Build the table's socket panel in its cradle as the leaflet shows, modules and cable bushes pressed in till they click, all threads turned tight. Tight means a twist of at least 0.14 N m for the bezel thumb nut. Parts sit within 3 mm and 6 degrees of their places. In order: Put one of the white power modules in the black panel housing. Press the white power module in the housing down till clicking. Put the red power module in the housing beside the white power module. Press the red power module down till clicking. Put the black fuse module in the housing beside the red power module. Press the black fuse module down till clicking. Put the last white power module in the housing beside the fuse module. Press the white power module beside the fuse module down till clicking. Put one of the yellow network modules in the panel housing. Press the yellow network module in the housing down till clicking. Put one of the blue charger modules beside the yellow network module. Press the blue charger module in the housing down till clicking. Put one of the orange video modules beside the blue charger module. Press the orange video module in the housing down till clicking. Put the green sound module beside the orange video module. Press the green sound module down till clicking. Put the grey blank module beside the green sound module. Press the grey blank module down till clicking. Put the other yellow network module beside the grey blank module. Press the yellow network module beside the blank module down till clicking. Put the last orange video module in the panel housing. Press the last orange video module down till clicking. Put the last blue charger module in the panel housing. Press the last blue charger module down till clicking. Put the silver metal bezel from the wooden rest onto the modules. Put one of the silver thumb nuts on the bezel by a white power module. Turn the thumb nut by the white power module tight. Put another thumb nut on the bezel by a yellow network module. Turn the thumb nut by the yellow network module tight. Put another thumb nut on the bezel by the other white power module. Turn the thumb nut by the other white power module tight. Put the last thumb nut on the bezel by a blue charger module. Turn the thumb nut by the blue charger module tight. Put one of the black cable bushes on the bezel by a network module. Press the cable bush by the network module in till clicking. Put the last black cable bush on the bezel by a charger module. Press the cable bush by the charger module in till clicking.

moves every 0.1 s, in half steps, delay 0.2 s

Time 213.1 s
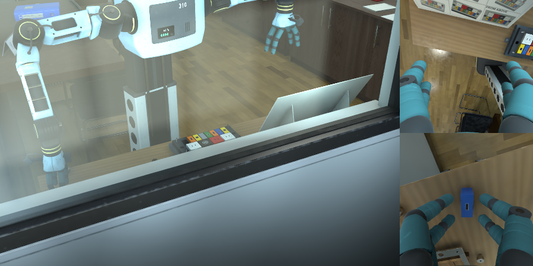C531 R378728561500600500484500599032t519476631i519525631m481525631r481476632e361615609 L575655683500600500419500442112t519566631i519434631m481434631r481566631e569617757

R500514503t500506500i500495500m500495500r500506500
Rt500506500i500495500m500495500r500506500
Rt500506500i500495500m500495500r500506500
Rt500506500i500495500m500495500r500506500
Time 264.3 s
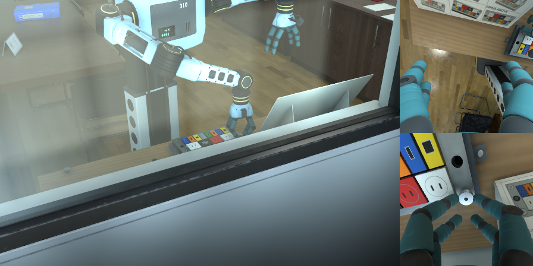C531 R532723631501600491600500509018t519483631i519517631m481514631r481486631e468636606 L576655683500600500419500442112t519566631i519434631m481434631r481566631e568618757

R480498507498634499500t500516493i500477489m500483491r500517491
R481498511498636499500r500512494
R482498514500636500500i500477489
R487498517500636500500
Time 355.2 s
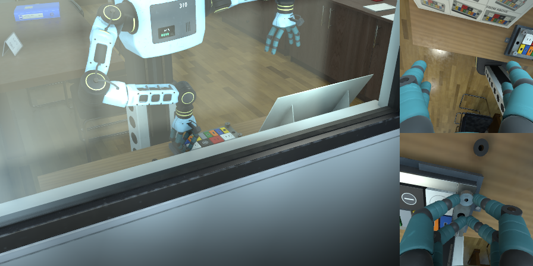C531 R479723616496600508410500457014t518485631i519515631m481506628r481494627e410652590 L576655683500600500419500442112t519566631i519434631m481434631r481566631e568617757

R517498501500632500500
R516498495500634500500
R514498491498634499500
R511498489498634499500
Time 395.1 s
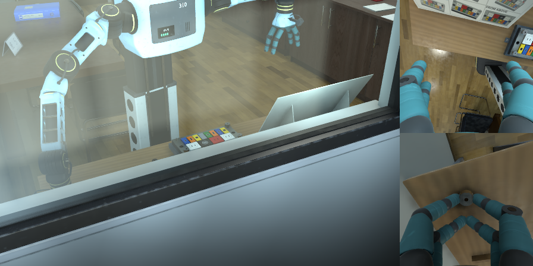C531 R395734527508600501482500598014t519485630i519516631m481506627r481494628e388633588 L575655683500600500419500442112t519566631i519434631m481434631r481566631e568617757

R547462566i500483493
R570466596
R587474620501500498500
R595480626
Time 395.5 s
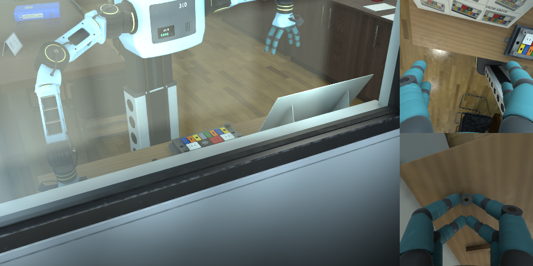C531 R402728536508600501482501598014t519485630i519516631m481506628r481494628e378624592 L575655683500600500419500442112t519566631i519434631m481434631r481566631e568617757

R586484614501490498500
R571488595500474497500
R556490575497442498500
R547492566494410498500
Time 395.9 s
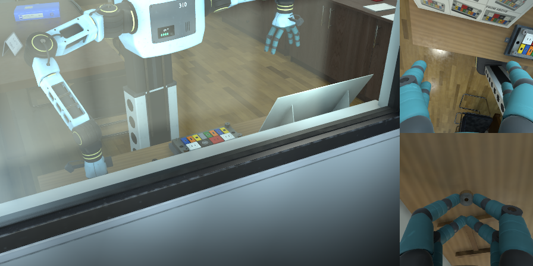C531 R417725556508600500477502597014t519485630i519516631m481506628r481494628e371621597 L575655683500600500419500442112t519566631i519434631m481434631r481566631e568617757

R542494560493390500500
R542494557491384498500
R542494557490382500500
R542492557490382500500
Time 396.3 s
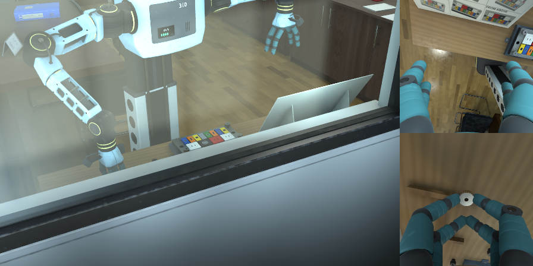C531 R426724567508600501425506566014t519485630i519516631m481506628r481494628e371621598 L575655683500600500419500442112t519566631i519434631m481434631r481566631e568617757

R540492556490382500500
R540492556490384500500
R540494556490384500500e513500487
R542494557490384500500e522500481
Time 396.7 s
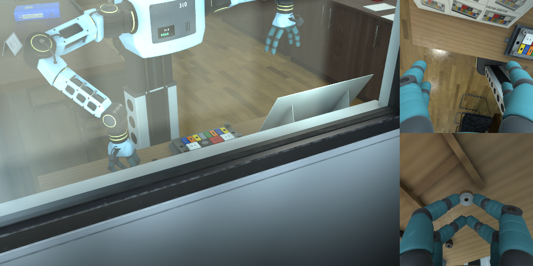C531 R433723576507600499400507499014t519485630i519516631m481506628r481494628e371622597 L575655683500600500419500442112t519566631i519434631m481434631r481566631e568617757

R540492556492382501500e521502483
R540492556492382501500e522510484
R540492556492382501500e526510482
R542494557492382501500
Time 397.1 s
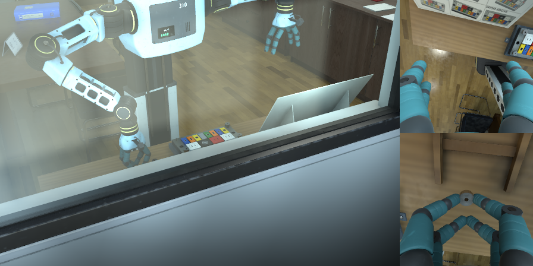C531 R441722587507600499432504426014t519485630i519516631m481506628r481494628e375622594 L575655683500600500419500442112t519566631i519434631m481434631r481566631e568617757

R540492556492384501500
R540494556490384503500
R540494556490384503500
R540494556490382503500
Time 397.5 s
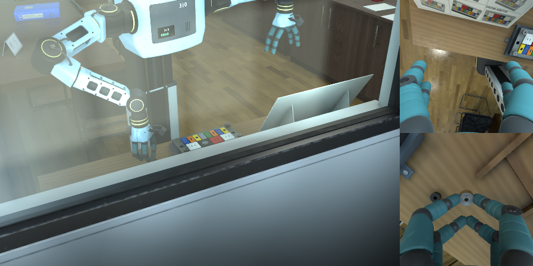C531 R448721596507600498489499401014t519485630i519516631m481506628r481494628e381624590 L575655683500600500419500442112t519566631i519434631m481434631r481566631e568617757

R540492556490382503500
R540492556490382503500
R540492556492384504500
R540492556492384504500
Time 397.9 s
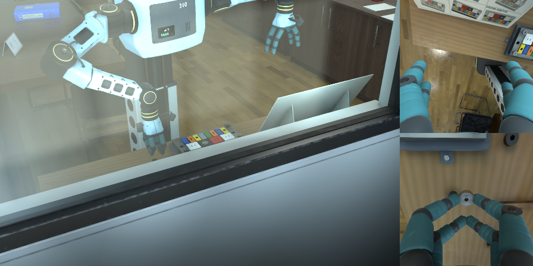C531 R456720606507600496558493419014t519485630i519516631m481506628r481494628e390626585 L575655683500600500419500442112t519566631i519434631m481434631r481566631e568617757

R540494556492384504500e572514482
R539494555492382504500e572512485
R540494556492382504500
R540494556492382504500
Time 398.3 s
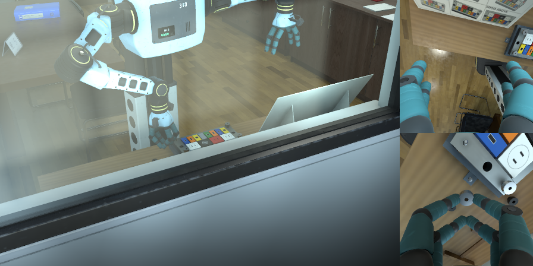C531 R463719615507600496597493478014t519485630i519516631m481506628r481494628e403628581 L576655683500600500419500442112t519566631i519434631m481434631r481566631e568617757

R540494556491384506500
R539498555492386507500
R535504550494402505500e605480505
R528510542495424504500
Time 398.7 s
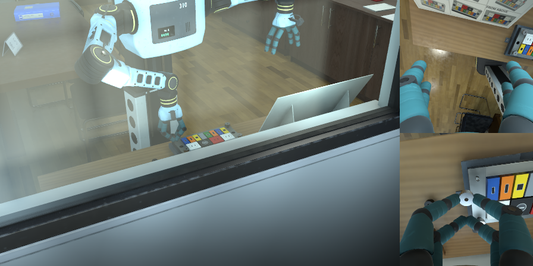C531 R471718625506600495587497549014t519485630i519516631m481506628r481494628e421626579 L576655683500600500419500442112t519566631i519434631m481434631r481566631e568618757

R516508525496456502500
R506504512499480502500
Rt499510497
hold
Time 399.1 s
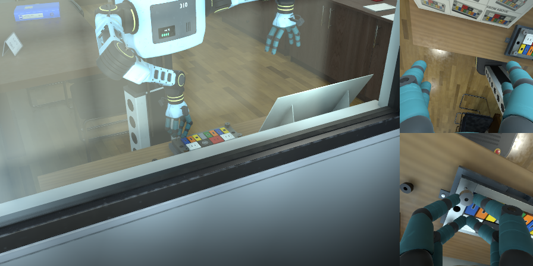C531 R475720630506600494566500576014t519485630i519516631m481506628r481494628e433625581 L576655683500600500419500442112t519566631i519434631m481434631r481566631e568618757

hold
hold
hold
hold
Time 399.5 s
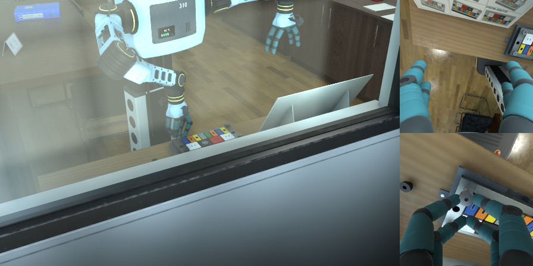C531 R475720630506600495565500576014t518485631i519516631m481506628r481494628e433625581 L576655683500600500419500442112t519566631i519434631m481434631r481566631e568618757

R494500501
hold
hold
hold
R497502498502500501500
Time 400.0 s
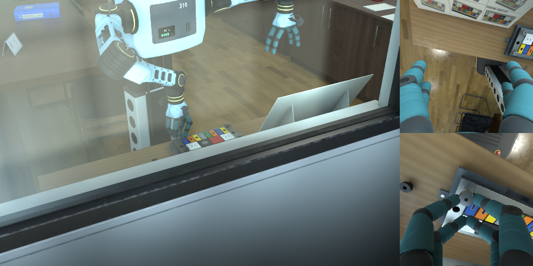C531 R474720630506600495565500576014t518485631i519516631m481506628r481494628e433625581 L576655683500600500419500442112t519566631i519434631m481434631r481566631e568618757

R497504498504500505500
R497508498
R497508500
R497510500
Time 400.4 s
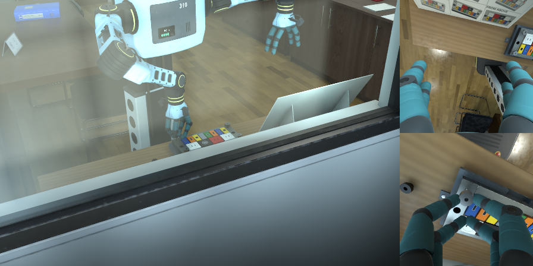C531 R474721630504600496565500576014t518485631i519516631m481506628r481494628e433625581 L576655683500600500419500442112t519566631i519434631m481434631r481566631e568618757

R497508500
R497506500
hold
hold
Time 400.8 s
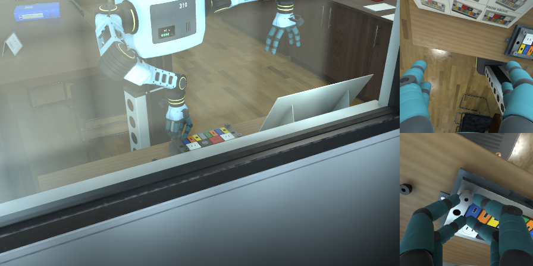C531 R474722630504600496565500576014t518485631i519516631m481506628r481494628e433626581 L576655683500600500419500442112t519566631i519434631m481434631r481566631e568618757

hold
R497502500
R497504500
R497506500
R497506500500508500500t501510496i499483492
R492504497500548500500i499483492
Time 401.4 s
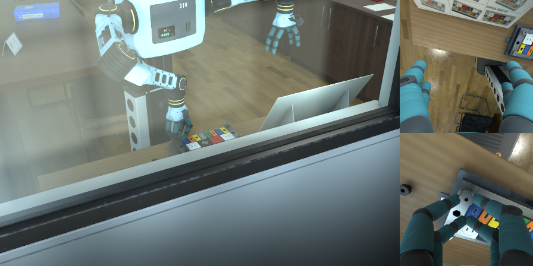C531 R474723630504600496565500576014t518485631i519516631m481506628r481494628e433626581 L576655683500600500419500442112t519566631i519434631m481434631r481566631e568618757

R486502492500594500500i499482492
R479500491498626499500i499483493
R476500495498638499500i499484493
R476500499498640499500i499483493
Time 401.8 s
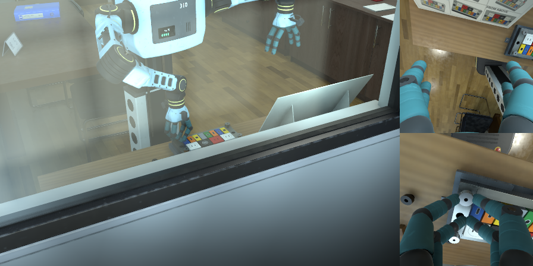C531 R473723629502600495587501549014t519485631i519515630m481506628r481494628e429631581 L576655683500600500419500442112t519566631i519434631m481434631r481566631e568618757

R475500503500640500500i499483493
R477500507500640500500i499483493
R477500513498642499500i499483493
R482500517498642499500i499483493
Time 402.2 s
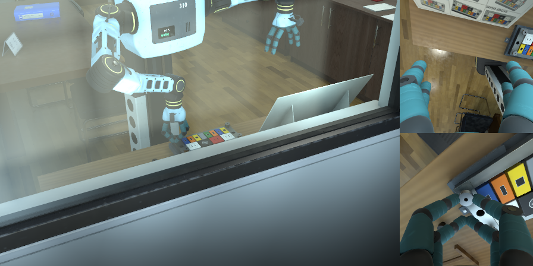C531 R469723629497600496590501456014t519485631i519515630m481506628r481494628e420639583 L576655683500600500419500442112t519566631i519434631m481434631r481566631e568618757

R485500519498640499500i499483493
R491502521500640500500i499483493
R496502522500640500500i499483493
R500502523500640500500i499483493
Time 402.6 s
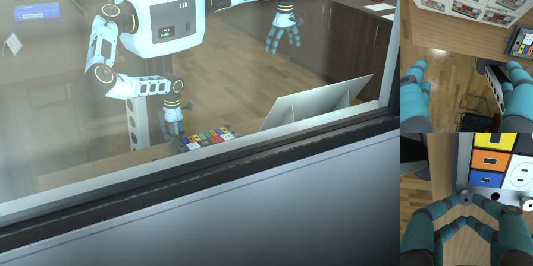C531 R466723632495600498534500406014t519485631i519515631m481506628r481494628e413646586 L575655683500600500419500442112t519566631i519434631m481434631r481566631e568618757

R504500521498640499500i499483493
R510500520498642499500i499483493
R513500515498642499500i499483493
R516502512500640500500i499483493
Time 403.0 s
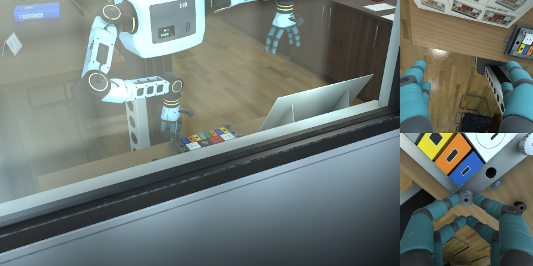C531 R466724636495600503451500413014t519485631i519515631m481506628r481494628e408653591 L576655683500600500419500442112t519566631i519434631m481434631r481566631e568618757

R518502509500640500500i499483493
R519502505500640500500i499483493
R520500500498642499500i499483493
R519502495498642499500i499483493
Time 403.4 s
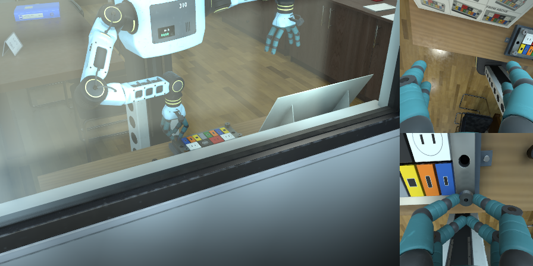C531 R470724638499600506402500482014t519485631i519515631m481506628r481494628e405660596 L576655683500600500419500442112t519566631i519434631m481434631r481566631e568617757

R517502491498640499500i499483493
R514502485500640500500i499483493
R511500483500640500500i499483493
R506500482500640500500i499483493
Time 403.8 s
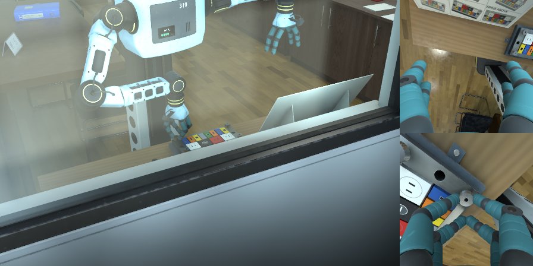C531 R474724636504600504430500571014t519485631i519515631m481506628r481494628e402666603 L576655683500600500419500442112t519566631i519434631m481434631r481566631e569617757

R503502480498640499500i499483493e484524541
R496502479498642499500i499483493e485522539
R493502480498634499500i499483493e489512524
R493500487500592500500i499483493e494506511
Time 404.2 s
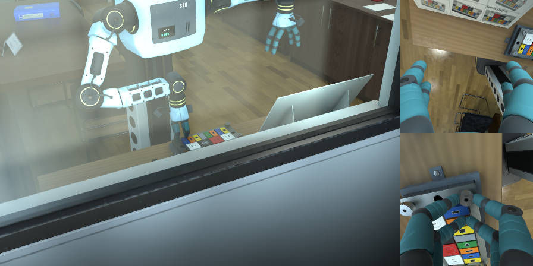C531 R475724633505600500509500600014t519485631i519515631m481506628r481494628e399670610 L576655683500600500419500442112t519566631i519434631m481434631r481566631e568617757

R494500495500546500500i499483493
Ri499483493
Ri499483493
Ri499483493
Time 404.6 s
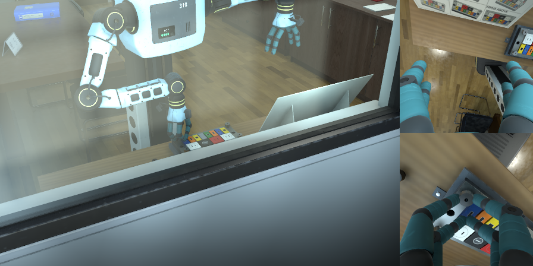C531 R475724631505600498548500588014t519485631i519515631m481506628r481494628e398671612 L576655683500600500419500442112t519566631i519434631m481434631r481566631e568618757

Rt500508498i499487495m500495498r500505498
Rt500503499i500496498m500498499r500502499
R496498502t500499500i500501500m500501500r500499500
R498496503498490496500t500497500i500503500m500503500r500497500
R498494506498476493500t500495500i500505500m500505500r500495500
R500494510498438493500t500494500i500505500m500510502r500490502
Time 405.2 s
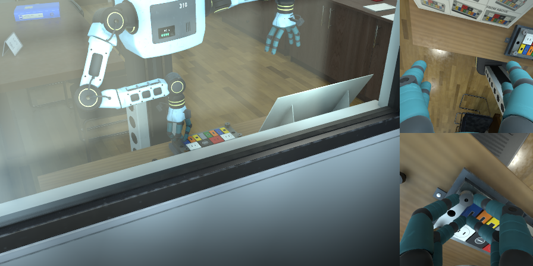C531 R475724631505600497548500588017t519484631i519517631m481507628r481493628e398671612 L576655683500600500419500442112t519566631i519434631m481434631r481566631e568618757

R501494516500400497500t500497500i500503500m500511502r500490502
R498496519501372498500m500509502r500491502
R495498519500364500500m500506502r500494502
R490500520500362500500
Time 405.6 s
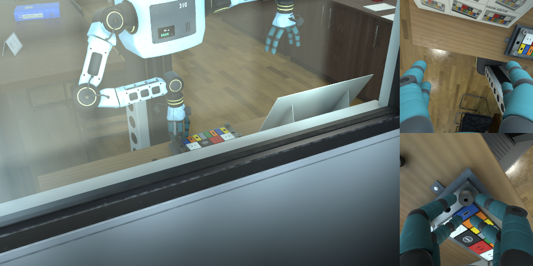C531 R475723633509600500498500600027t519478631i519522631m481517630r481482630e399667607 L576655683500600500419500442112t519566631i519434631m481434631r481566631e569618757

R488498519501362498500m500502501
R483498515503360500500
R481498511502360501500m500501500
R480500507500360500500e526466462
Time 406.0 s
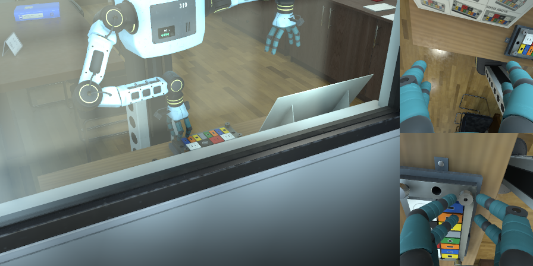C531 R474723637507600506430500572027t519478631i519522631m481520631r481479631e402662600 L576655683500600500419500442112t519566631i519434631m481434631r481566631e568618757

R479500504500362500500
R478500499500362500500
R476498495502362501500
R479498491502360501500
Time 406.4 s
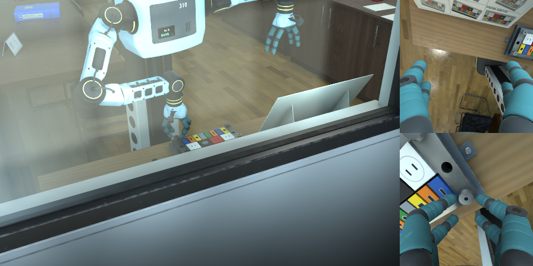C531 R470723638500600508400500494027t519478631i519522631m481521631r481479631e406657594 L576655683500600500419500442112t519566631i519434631m481434631r481566631e568617757

R481498488502360501500
R487500485500360500500
R489500481500362500500
R493498480500362500500
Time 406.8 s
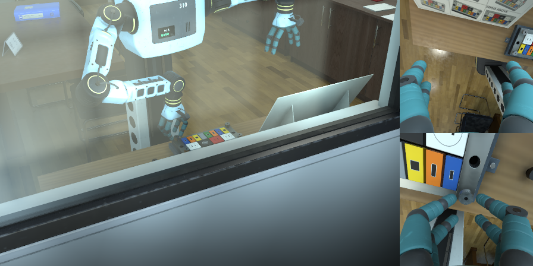C531 R467722636493600505439500420027t519478631i519522631m481521631r481479631e411651589 L576655683500600500419500442112t519566631i519434631m481434631r481566631e568618757

R496498479502362501500
R502498481502360501500
R506500482500360500500
R511500483500360500500
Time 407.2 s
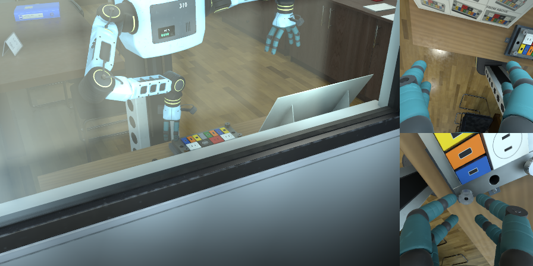C531 R466722632491600498520500402027t519478631i519522631m481521631r481479631e416645585 L576655683500600500419500442112t519566631i519434631m481434631r481566631e568618757

R513498487500362500500
R516498489500362500500
R518498493500362500500
R518500499500362500500
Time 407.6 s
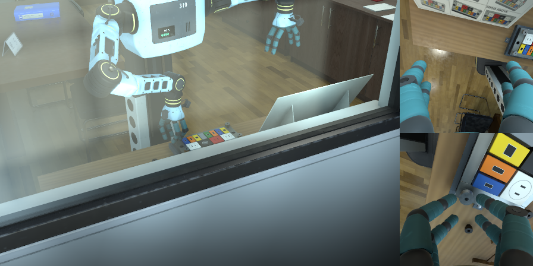C531 R468722629496600492588500452027t519478631i519522631m481521631r481479631e422638582 L576655683500600500419500442112t519566631i519434631m481434631r481566631e568618757

R519500502500362500500
R517502508500362500500
R516502509500370500500
R510502507499410502500
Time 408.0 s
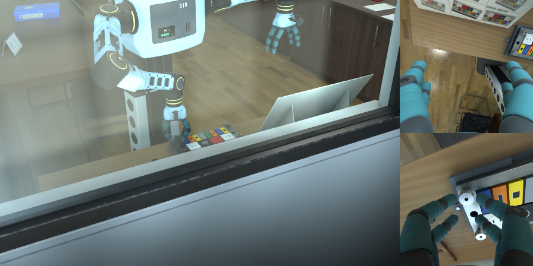C531 R472723629504600492594500534027t519478631i519522631m481521631r481479631e430630581 L576655683500600500419500442112t519566631i519434631m481434631r481566631e568618757

hold
R499500502500488500500
hold
hold
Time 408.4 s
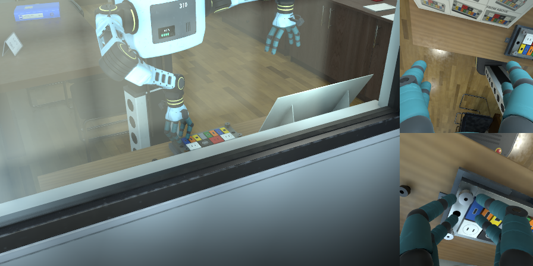C531 R474723630507600494566500575027t519478631i519522631m481521631r481479631e434626581 L576655683500600500419500442112t519566631i519434631m481434631r481566631e568618757

R497500500500500500500t500505500i500496500m500495500r500505500
R497502500
R497502500500504500500t500505500i500496500m500495500r500505500
R496500499500508500500t500505500i500496500m500495500r500505500
